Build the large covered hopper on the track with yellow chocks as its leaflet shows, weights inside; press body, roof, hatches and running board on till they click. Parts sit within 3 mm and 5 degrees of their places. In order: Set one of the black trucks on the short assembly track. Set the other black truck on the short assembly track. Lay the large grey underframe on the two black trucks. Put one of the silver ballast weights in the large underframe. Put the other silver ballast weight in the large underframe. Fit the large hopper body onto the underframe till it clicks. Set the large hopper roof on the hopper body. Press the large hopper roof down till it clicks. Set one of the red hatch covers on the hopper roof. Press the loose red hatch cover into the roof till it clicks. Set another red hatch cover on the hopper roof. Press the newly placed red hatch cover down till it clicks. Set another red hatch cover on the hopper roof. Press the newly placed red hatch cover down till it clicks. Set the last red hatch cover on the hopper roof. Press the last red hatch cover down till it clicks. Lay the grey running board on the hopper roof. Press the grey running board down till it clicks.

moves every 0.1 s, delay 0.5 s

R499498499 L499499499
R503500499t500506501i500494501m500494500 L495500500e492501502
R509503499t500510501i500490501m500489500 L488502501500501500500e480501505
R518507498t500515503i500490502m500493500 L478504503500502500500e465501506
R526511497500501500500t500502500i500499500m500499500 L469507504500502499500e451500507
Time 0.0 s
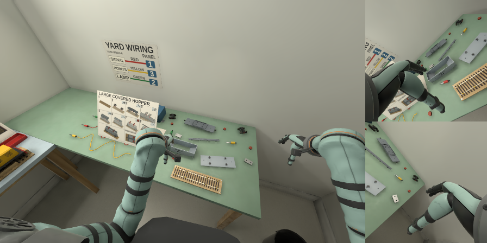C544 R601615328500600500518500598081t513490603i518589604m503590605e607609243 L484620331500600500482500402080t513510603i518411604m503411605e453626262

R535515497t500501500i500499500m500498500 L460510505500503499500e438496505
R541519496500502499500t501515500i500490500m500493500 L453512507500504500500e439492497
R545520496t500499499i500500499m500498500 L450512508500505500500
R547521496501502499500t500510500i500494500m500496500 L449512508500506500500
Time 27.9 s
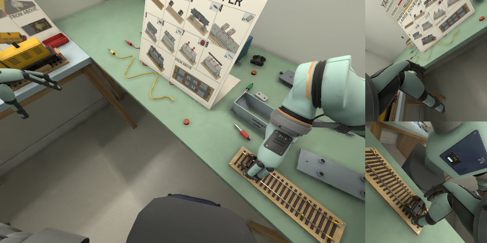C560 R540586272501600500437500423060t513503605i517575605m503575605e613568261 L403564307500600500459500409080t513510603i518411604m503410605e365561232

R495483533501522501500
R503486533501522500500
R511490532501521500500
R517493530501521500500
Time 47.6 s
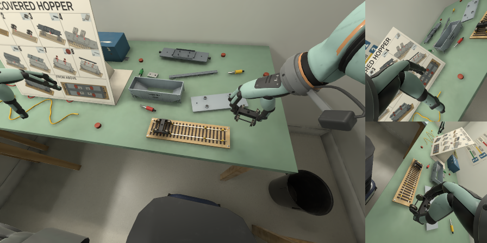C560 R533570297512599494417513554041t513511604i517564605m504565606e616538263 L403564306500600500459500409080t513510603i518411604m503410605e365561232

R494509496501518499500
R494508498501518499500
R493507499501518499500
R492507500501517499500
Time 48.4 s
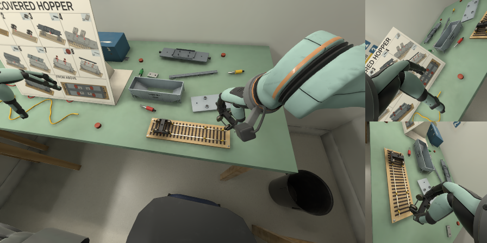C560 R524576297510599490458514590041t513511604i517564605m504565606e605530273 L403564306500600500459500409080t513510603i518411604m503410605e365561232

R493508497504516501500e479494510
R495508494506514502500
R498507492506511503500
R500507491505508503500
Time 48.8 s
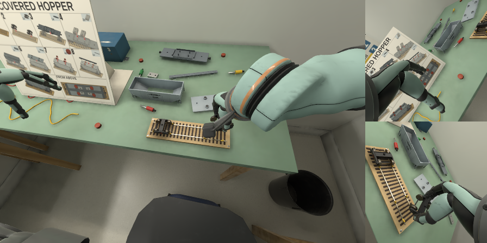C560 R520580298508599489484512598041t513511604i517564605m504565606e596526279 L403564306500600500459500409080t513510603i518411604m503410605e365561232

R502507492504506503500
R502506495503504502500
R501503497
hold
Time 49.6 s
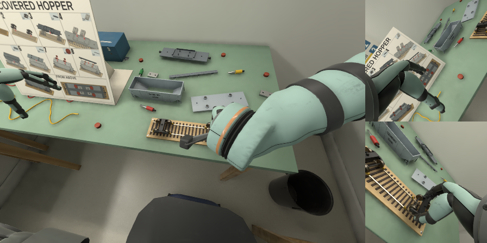C560 R517588295500600500515500599041t513511604i517564605m504565606e584522284 L403564306500600500459500409080t513510603i518411604m503410605e365561232

R500504499
R500503498
R501502498
R501502499
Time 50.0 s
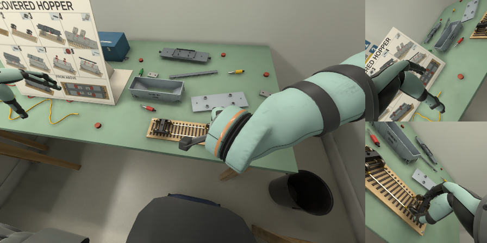C560 R517588294502600500515500599041t513511604i517564605m504565606e583522284 L403564306500600500459500409080t513510603i518411604m503410605e365561232

R501502499
R501501500
hold
R501500501t503522496m500492498
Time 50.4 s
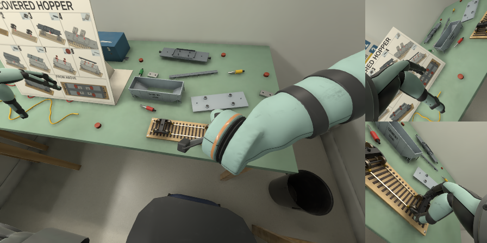C560 R517590294502600500516499599041t513511604i517564605m504565606e581523285 L403564306500600500459500409080t513510603i518411604m503410605e365561232

hold
hold
R500499498
hold
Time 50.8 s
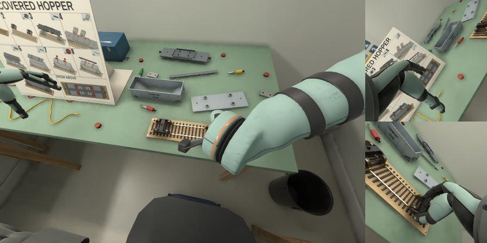C560 R517591295502600500516499599041t512511604i517564605m504565606e581524286 L403564306500600500459500409080t513510603i518411604m503410605e365561232

hold
hold
Rt501511499i500493499m500496499 Lt500499500i500501500
R500498499t501500500i500499500m500499500 Lt500489503i500507502m500504501
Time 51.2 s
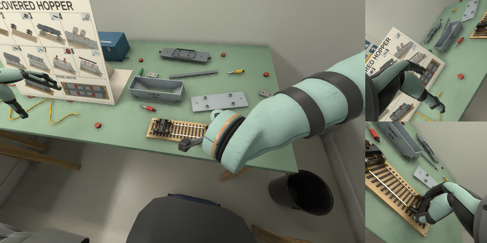C560 R517591295502600500516499599041t513511604i517564605m504565606e582524286 L403564306500600500459500409080t513510603i518411604m503410605e365561232

R500498498t500499500i500501500m500501500 Lt500498501i500501501m500502500
R500498498t500499500i500502500m500502500 Li500501500m500503500
R500497498t500498500i500502500m500502500 Lt500503499
R501496498t500497500i500502500m500503500 L502498499
R501491498t500495500i500506500m500506500 L506498502501502500500
R502484498t500497500 L512499505501504499500
R506476498t500499500 L520500510501507499500
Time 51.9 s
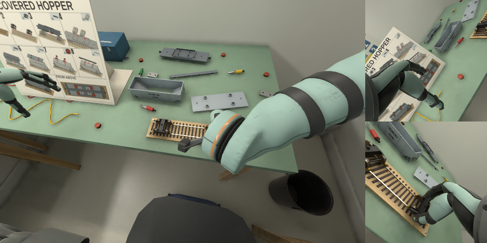C560 R517591295502600500516499599043t513509604i517565605m504566606e581524285 L403564306500600500459500409078t513505605i518415605m503413606e365561232

R512469498 L528501515502509498500i500496499
R522465498i501500500e529482479 L533502518502509498500
R531463498e539485472 L535503520502509498500
R537463497e543489466 L534504520503507498500
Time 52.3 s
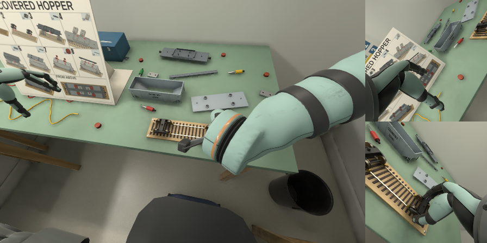C560 R517589294502600500516499599052t513506605i517570605m504571606e582521284 L405564307500600501457501410079t513508604i518418606m503414605e365560234

R539464496e543492461 L530505519502505498500
R539465496500501500500e540495458 L526505519502504498500
R540465497 L523506519502503498500e506492523
R540465498 L522506519501501498500
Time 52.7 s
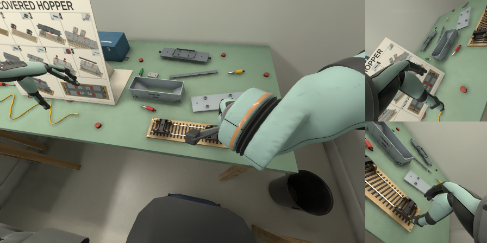C560 R522577294502600500516499599055t513506605i517573605m504573606e590514279 L415565314502600502447503415080t513508604i518415606m503414605e365557241

R540466497 L521506520501499498500
R541465497 L520506521501498498500e509489523
R541465497500500500500 L519507521500497498500e511499526
R540466496 L518507522500496499500e513511529
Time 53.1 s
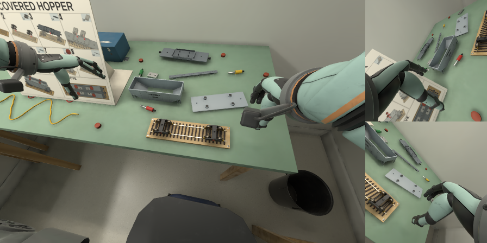C560 R538562293502600501516499599054t513506605i518572605m504573606e608510262 L428568323505600503440506420080t513508604i518414605m503414605e367551252

R539467497 L517507523500495499500e515518529
R540466498500501500500 L518507524500494499500
R540465497 L519506524500493500500
R540466496 L519504523500492500500
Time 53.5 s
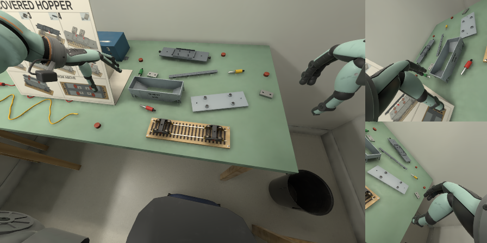C560 R558545292501600501516499599054t513506605i518572605m504573606e623511236 L438572334507600503441507419080t513508604i518414605m503414605e371545264

R539466496 L520502522500492500500
R539466496 L521502522500492500500
R539466497 L522501521500493501500
R539466497500501500500 L523501520499493501500
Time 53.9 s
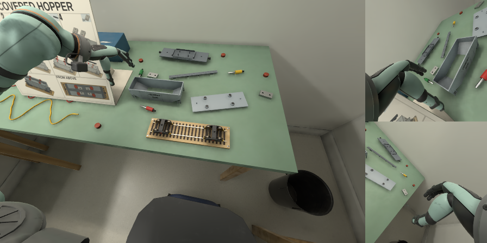C560 R574532292501600501517499599054t513506605i518572605m504573606e626512224 L445576343508600503447507416080t513508604i518414605m503414605e376551274

R538466497 L524500519499493501500
R535469497 L525500520500494501500
R531472497 L528500521500494501500
R526476498 L530500523500495502500
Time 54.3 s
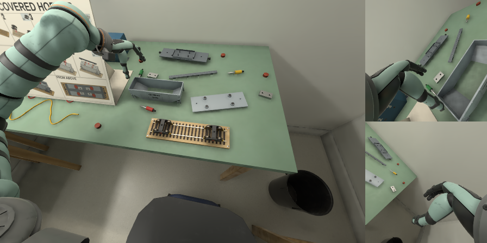C560 R591518291500600500517500599054t513506605i518572605m504573606e626513218 L453578354507600502457505410080t513508604i518414605m503414605e385555286

R521480498 L532501526500495502500
R514485498 L534502530500496501500
R508489499 L536501533501497501500
R504494499 L534501532501498502500
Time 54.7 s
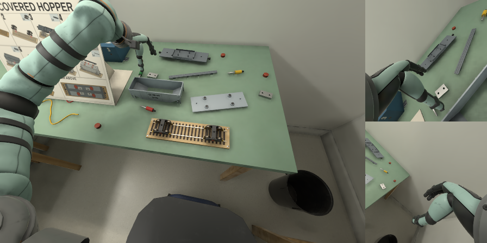C560 R608504290499600500517500599054t513506605i518572605m504573606e626512219 L463579363505600501466503406080t513508604i518414605m503414605e397557296

L531501529
R498498498500500500500 L526503523
L520505517502500501500
L512506511
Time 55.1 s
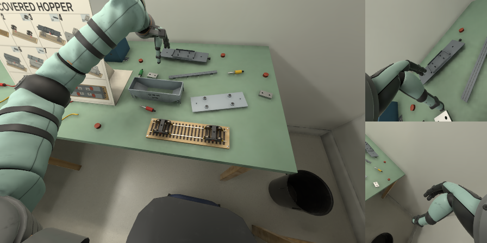C560 R618495289500600500517500599054t513506605i518572605m504573606e624509223 L477580375503600499473500404080t513508604i518414605m503414605e415557306

L505507505
L502504501501501500500
L500501499
hold
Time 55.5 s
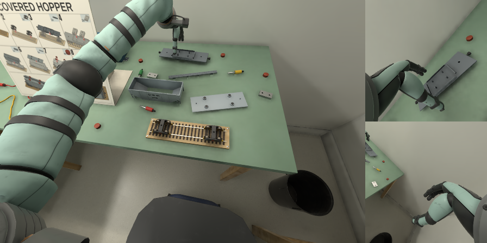C560 R619494289500600500517500598054t513506605i518572605m504573606e624509223 L490581389501600499474499403080t513508604i518414605m503414605e436553311

R499498499
hold
hold
R498497499
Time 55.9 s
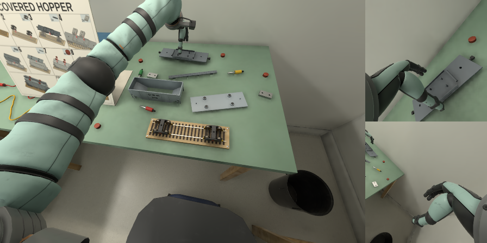C560 R619494289500600500517500598054t513506605i518572605m504573606e624509223 L494584392500600500474500404080t513508604i518414605m503414605e443552311

R497497499 L498498498
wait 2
L499498498
hold
L499500498
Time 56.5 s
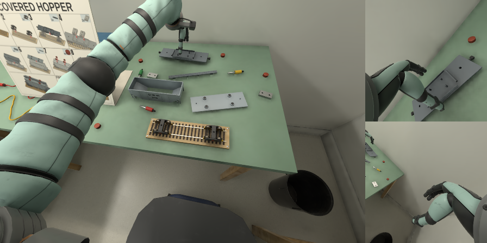C560 R619494289500600500517500598054t513506605i518572605m504573606e624509224 L494584392500600500473500404080t513508604i518414605m503414605e443552311

L499504498
L499508498
L498511498
L498513499
L499514499
L499511498
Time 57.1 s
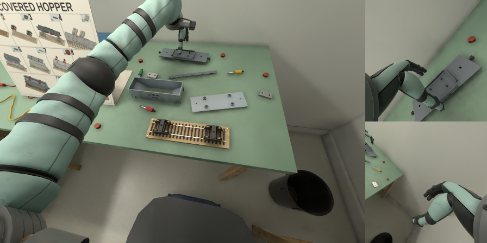C560 R619494289500600500517500598054t513506605i518572605m504573606e624509224 L494584392500600500473500404080t513508604i518414605m503414605e443553311

L499507498
L498504498
hold
hold
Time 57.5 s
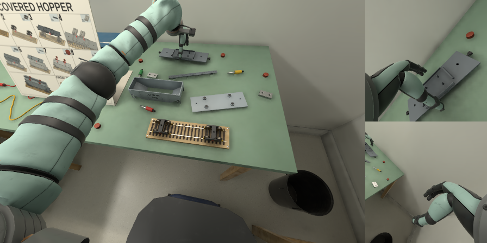C560 R619494289500600500517500598054t513506605i518572605m504573606e624509224 L494591392500600500473500404080t513508604i518414605m503414605e443556311

hold
Lt500493501i500504500m500505500
hold
Lt500494500i500504500
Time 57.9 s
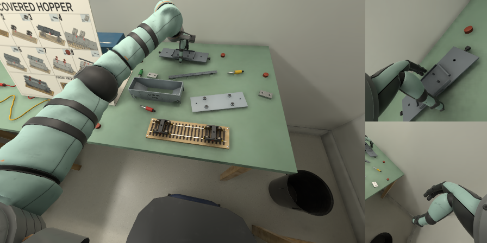C560 R619494289500600500517500598054t513506605i518572605m504573606e624509224 L494594392500600500473500404080t513508604i518414605m503414605e443558310

Lt500496500i500504500m500505500
Lt500497500i500505500m500505500
Lt500496500m500505500
Lt500496500i500504500m500505500
L499498499t500496500i500504500m500505500
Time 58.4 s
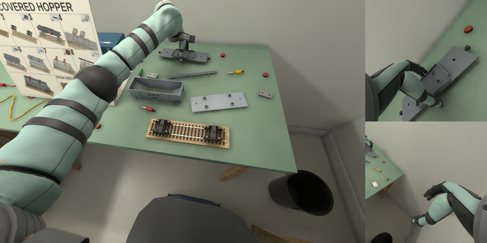C560 R619494289500600500517500598054t513506605i518572605m504573606e624509224 L494594392500600500473500404070t513501605i518418605m504418605e443558310

Lt500496500i500504500m500501500
Lt500501500i501500500m500499500
Lt500493500i500504500m500502499
L499498498t500485499i500509500m500506499
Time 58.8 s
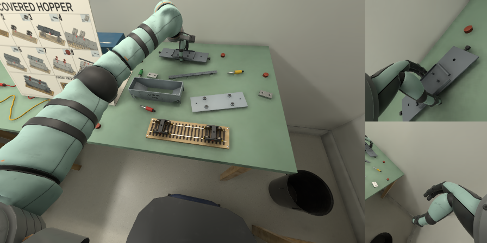C560 R619494289500600500517500598054t513506605i518572605m504573606e624509224 L494594392500600500473500404062t513498605i517423605m504423605e443558310

Lt501478498i499513500m500508499
hold
Lt501478498i500515499m500510499
Lt501479498i500515499
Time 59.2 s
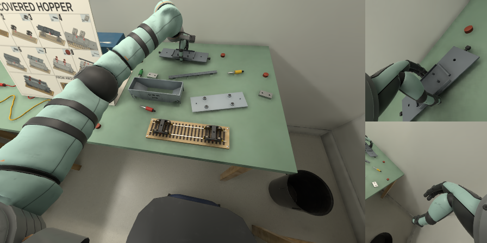C560 R619494289500600500517500598054t513506605i518572605m504573606e624509224 L494594392500600500473500404060t513497605i518425605m504424605e443557310

L499494498
L499487498t501478498m500509499
L499478495
L500469490500499500500
R498497498 L504465479
L508466466500499500500
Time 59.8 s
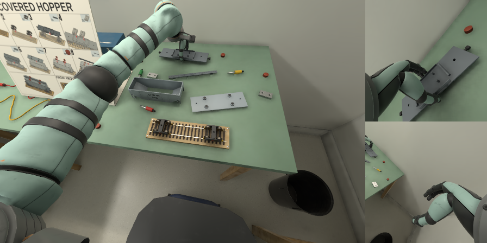C560 R619494289500600500517500598054t513506605i518572605m504573606e624509223 L494594392500600500473500404056t513495605i518426605m503426605e443558310

L510472456499498500500
L511479450499498500500e486498500
L512485448499498500500
L513490446
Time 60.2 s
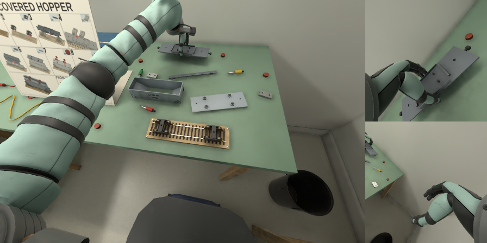C560 R619494289500600500517500598054t513506605i518572605m504573606e624509223 L495584389500600500474500403056t513495605i518426605m503426605e440554311

L513492446499498500500
L513493446
L513494446498498501500
L513494446
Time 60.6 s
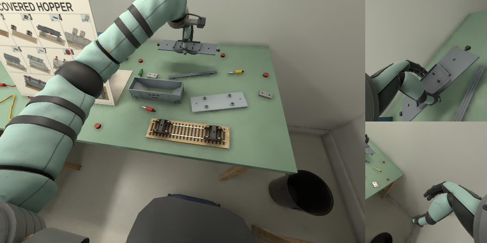C560 R619494289500600500517500598054t513506605i518572605m504573606e624509224 L499574373500600501476501403056t513495605i518426605m503426605e434554311

L512494448499499500500
L512494450499499500500
L510496456
L508500464499499500500
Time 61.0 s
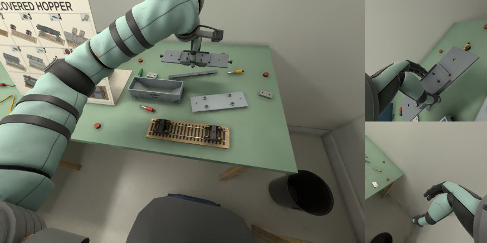C560 R619494289500600500517500598054t513506605i518572605m504573606e624509224 L506570347500600501479501402056t513495605i518426605m503426605e431550311

L506503474
L503505484499499500500e508501500
L501505492
L500502496499500500500
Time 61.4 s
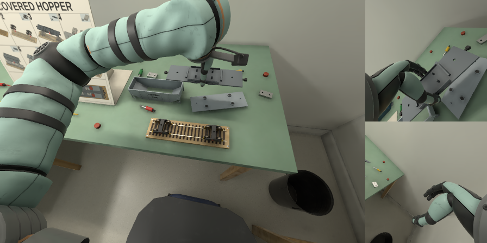C560 R619494289500600500517500598054t513506605i518572605m504573606e624509224 L512569325500600501481501402056t513495605i518426605m503426605e435540312

L499499498
hold
hold
B496502500
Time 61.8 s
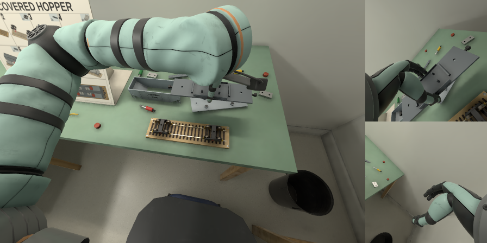C560 R619494290500600500517500598054t513506605i518572605m504573606e624509224 L514571316500600501483501402056t513495605i518426605m503426605e439538312

B485508502
B472515504
B463520504
L495495494 B460521505
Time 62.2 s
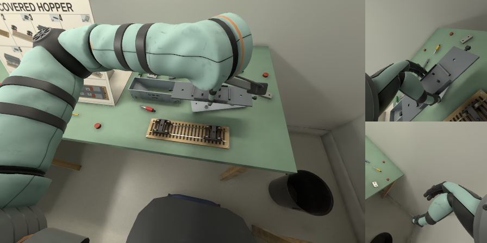C560 R619494290500600500517500598054t513506605i518572605m504573606e624509224 L514572316500600500482500402056t513495605i518426605m503426605e439538312

B464519505
B475513503
B489505501
hold
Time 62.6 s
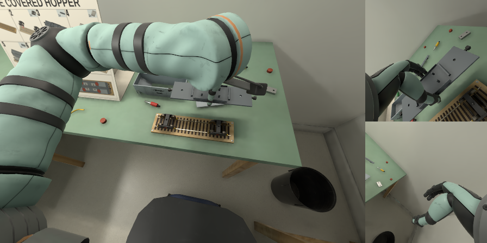C560 R618494289500600500517500598054t513506605i518572605m504573606e624508224 L514572315499600500482500402056t513495605i518426605m503426605e439537312

hold
hold
hold
hold
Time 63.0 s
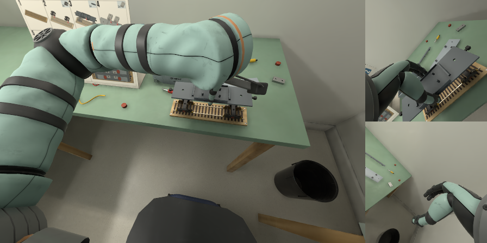C559 R619493290500600501517499598054t513506605i518572605m504573606e626509227 L515571317500600501482501402056t513495605i518426605m503426605e441539315

hold
hold
hold
hold
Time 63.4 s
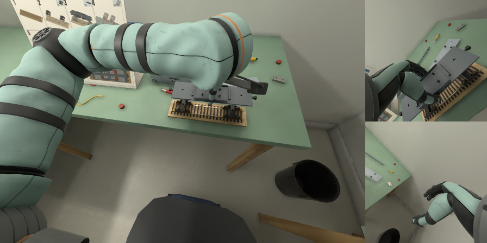C560 R619494290500600500517500598054t513506605i518572605m504573606e623509223 L514572315499600500482500402056t513495605i518426605m503426605e438538311

L498503498
L498509499
L498515500
L498520501
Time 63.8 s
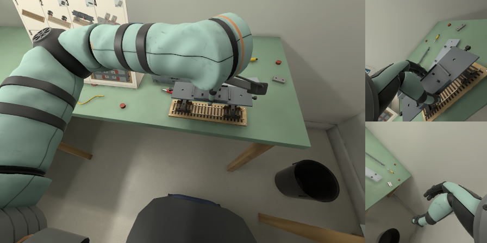C560 R619494290500600500517500598054t513506605i518572605m504573606e624509224 L515572316500600500482500402056t513495605i518426605m503426605e439538312

L499520501
L499517500
L498512499e499518499
L498508499
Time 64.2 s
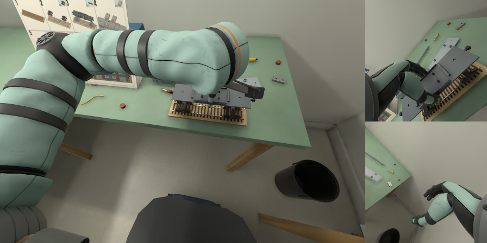C560 R619494290500600500517500598054t513506605i518572605m504573606e624509224 L514575316500600500482500402056t513495605i518426605m503426605e439540312

hold
hold
hold
L499500500
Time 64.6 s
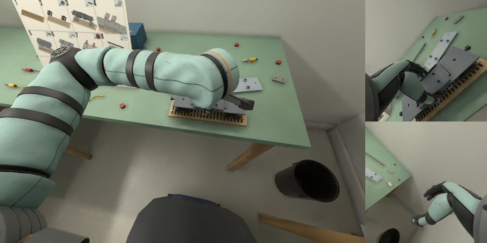C560 R619494290500600500517500598054t513506605i518572605m504573606e624509224 L514584316500600500482500402056t513495605i518426605m503426605e438547312

L500502500
L500502500500501499500
L499502500
L498502499
L499502499
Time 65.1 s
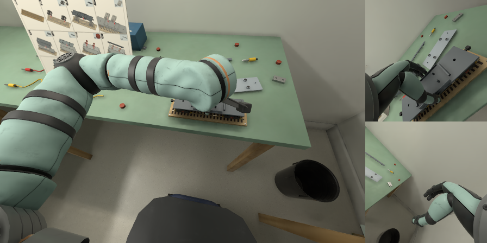C560 R619494289500600500517500598054t513506605i518572605m504573606e624509224 L514585316500600500482500402056t513495605i518426605m503426605e438550311

L499502499
L499502499
L499501499
L499501499
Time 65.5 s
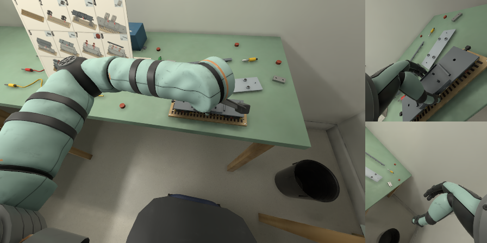C560 R619494290500600500517500598054t513506605i518572605m504573606e624509224 L514587317500600500481500402056t513495605i518426605m503426605e437552311

hold
hold
Lt500483499i499511500m501506500
L499498499t500494500i500504500m500502500
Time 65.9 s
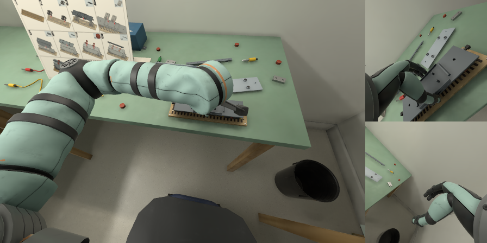C560 R619494289500600500517500598054t513506605i518572605m504573606e624509224 L514589317500600500481500402056t513495605i518426605m503426605e437554311

Lt500501500i500499500m500499500
L499497499t500501500i500499500
Lt500501500i500498500m500498500
L499496499t500502500i500498500m500498500
L499490499t500505500i500495500m500495500
L498483500m500496500
L495475505t500503500
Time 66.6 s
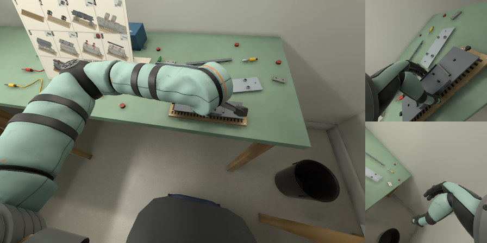C560 R619494290500600500517500598054t513506605i518572605m504573606e624509224 L514589317500600500481500402058t513497605i518425605m504425605e437554311

L492469513500501500500
L485472527500502500500e483498499
L479478538501503500500t500499500e478510497
L475486545501503500500e477515496
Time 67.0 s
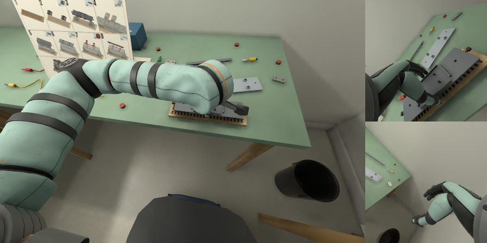C560 R619494289500600500517500598054t513506605i518572605m504573606e624509224 L514587317500600500481500402064t513499605i518422605m504422605e437552311

L474491547501503500500e480516495
L474495547501503500500
L474498547501503500500
L474500547501503500500
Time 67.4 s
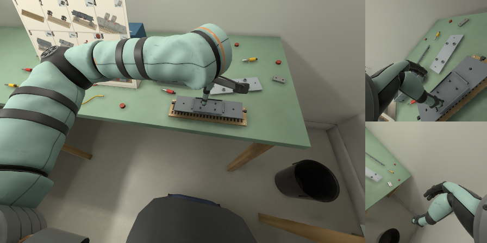C560 R619494290500600500517500598054t513506605i518572605m504573606e624509224 L510575326500600500479500402070t513502605i518419605m504420605e430548311

L474500547502503500500
L474503547502503499500
L475507545501503499500
L477512541501503500500
